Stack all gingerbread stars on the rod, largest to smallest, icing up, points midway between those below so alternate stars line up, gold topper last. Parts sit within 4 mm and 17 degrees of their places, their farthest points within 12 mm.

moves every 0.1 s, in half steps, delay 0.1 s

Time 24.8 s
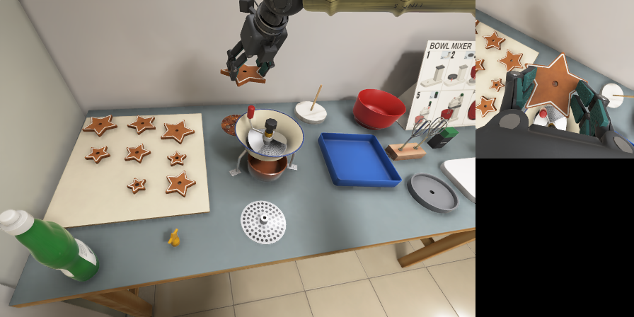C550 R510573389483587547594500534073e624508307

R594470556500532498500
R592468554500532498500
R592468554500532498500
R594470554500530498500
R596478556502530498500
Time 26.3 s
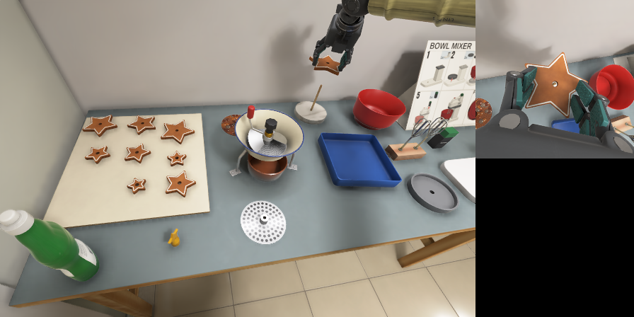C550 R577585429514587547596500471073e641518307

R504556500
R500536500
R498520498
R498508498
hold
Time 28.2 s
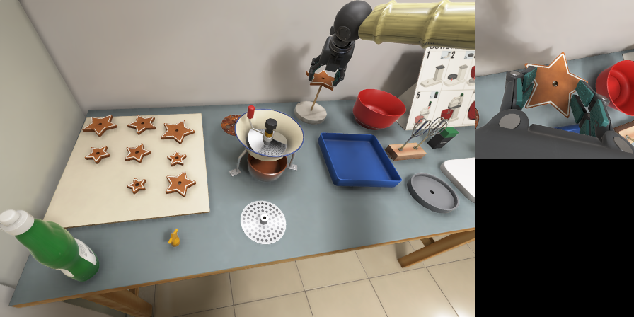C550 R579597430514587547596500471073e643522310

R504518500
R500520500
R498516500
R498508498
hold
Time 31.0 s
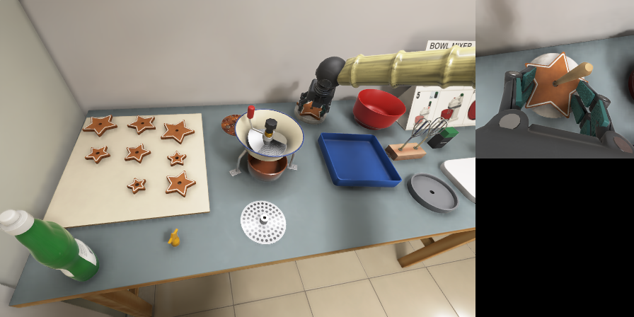C550 R579631430515587547596500471085e641531319

R500496500
hold
hold
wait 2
R498486498
R498468498
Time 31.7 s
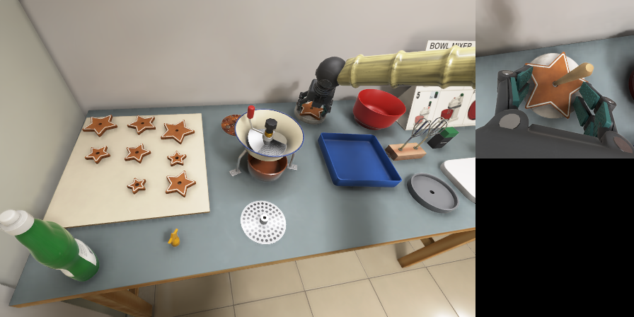C550 R579631431515587547596500471085e641531319

R498440500
R500418500
R498400498
R498396496
R494404498500496500500
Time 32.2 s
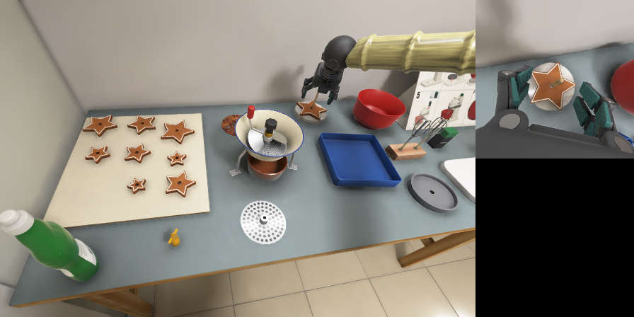C550 R579613431514587547596500471085e643527314

R484420497500490500500
R457448486498482498500
R428470478496476498500
R406492470496472498500
R396508467498470500500
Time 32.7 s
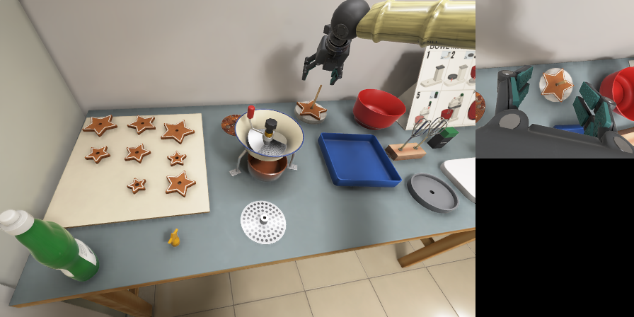C550 R570595428509588547599499483085e642522310

R397520465498470500500
R396524467496470500500
R394524467496468500500
R397524465496468500500
R397524465496470500500
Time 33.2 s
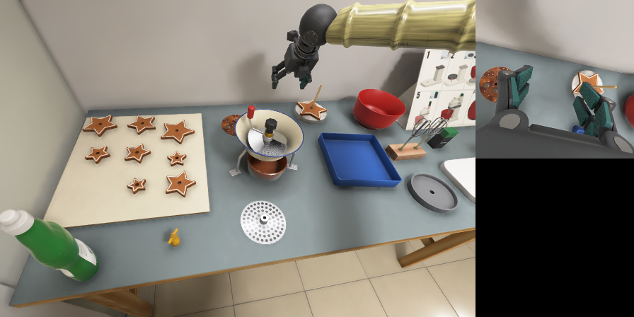C550 R542600418497589546599497512085e633521315

R397526465496470500500
R396526467496468500500
R396524467498468500500
R399524465498468500500e448506526
R397524465496468500500e446510526
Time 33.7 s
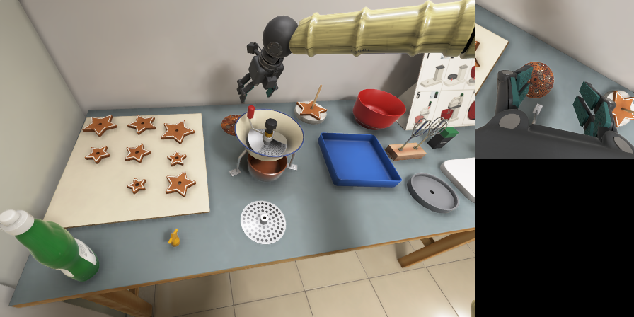C550 R515606409486590540592496540085e620523323

R397524465496470500500e445516530
R396524467496470502500e443520529
R396524467496468502500
R399524465496468500500
R399524465496470500500
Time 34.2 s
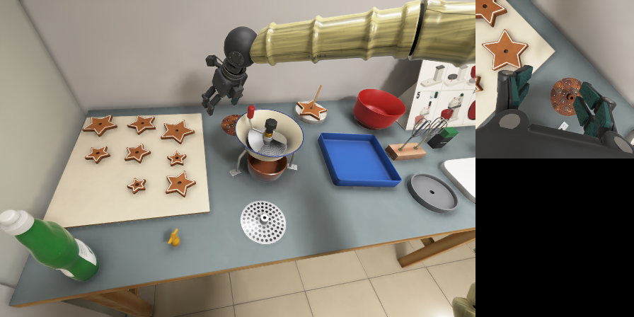C550 R486613400476592531576498565085e604527330

R398524467498470500500
R408526470498472500500
R418528473498476500500
R438528479498484502500
R457528484498492502500
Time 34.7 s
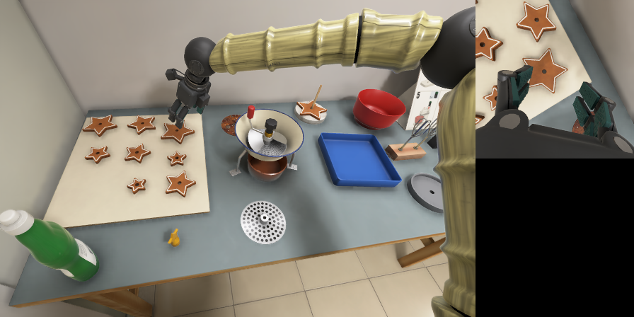C550 R461620391470593521556499583085e586534337

R477524492
R490518497
R498508500
hold
hold
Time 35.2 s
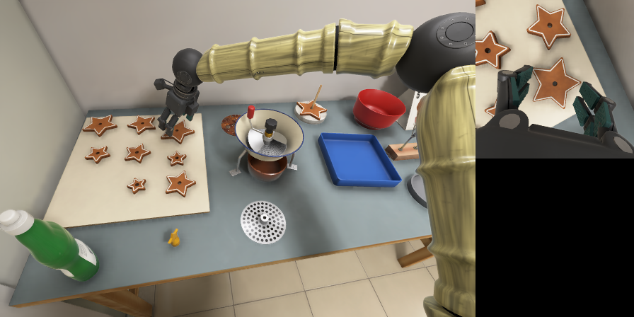C550 R454626389469593519553500585085e581537339

hold
R500500500
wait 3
R500506500
R500514500
R500526502
R500534502
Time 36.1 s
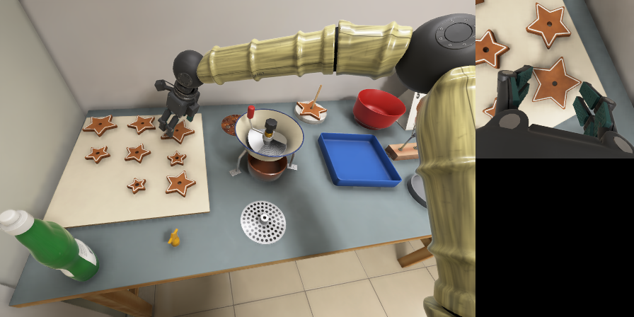C550 R454628389469593519553500585085e580538339

R500530500
R500520500
hold
hold
hold
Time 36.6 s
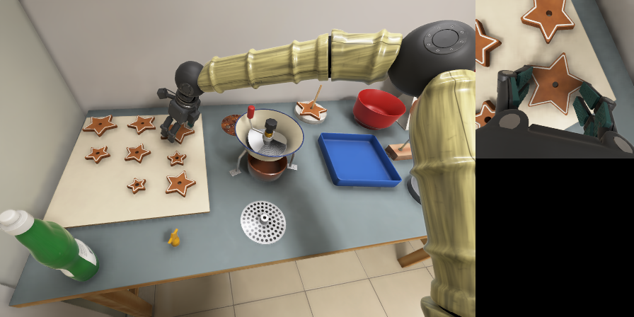C550 R454634389469593519553500585085e580540340

R500500498500500500481
hold
hold
hold
hold
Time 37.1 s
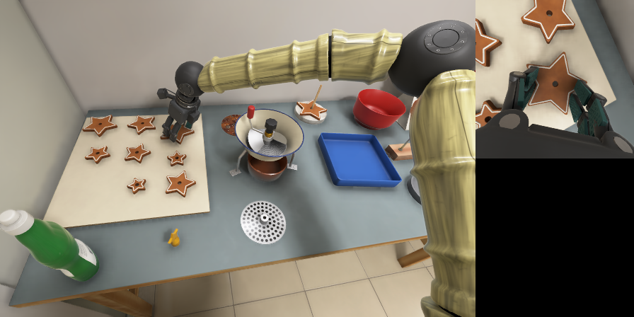C550 R455634389469593519553500585068e580540340

hold
R500486500
R502472500
R514458505502504500500e513476487
R533454511500508500500e525472484
R561454517500512500500e550474484
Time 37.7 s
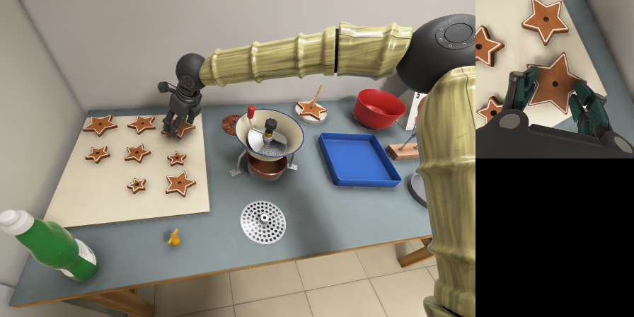C550 R457627390469593520555500584068e581538339

R584460525500514500500
R596466530500514500500
R600472532500516498500
R598474532500516498500
R598472530500516500500
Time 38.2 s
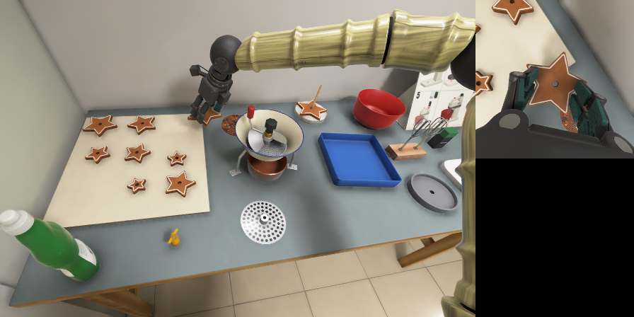C550 R481618398472593525566500576068e600533335

R600474530498516500500
R600472532498516500500
R598472532500516498500
R598472530500516498500
R598472530500516498500
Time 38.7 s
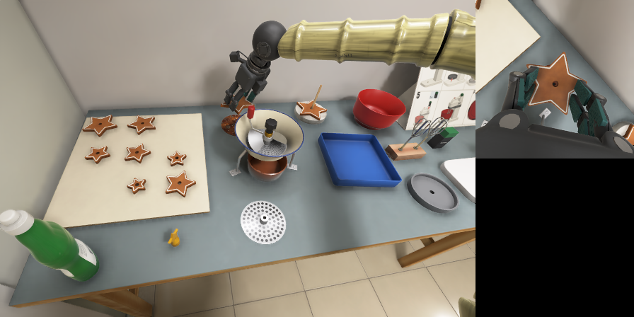C550 R511610408476593528577500564068e624533328

R598474532500516498500e558500475
R600474532500516498500e554500474
R598472532500516500500
R598472530500516500500
R598472530500516498500
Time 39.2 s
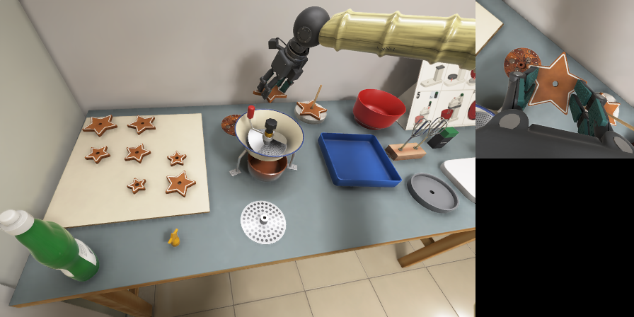C550 R535603416480593531585501553068e637534323

R598472530500516498500
R598472532500516498500
R598472530500516498500
R596474530500516498500
R590482528500514500500
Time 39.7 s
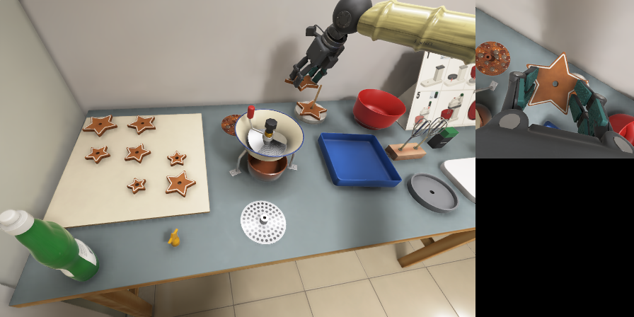C550 R563596425485593533592500540068e651537317

R580490525500512500500
R560504521500508498500
R543516516
R522520506
R506516501
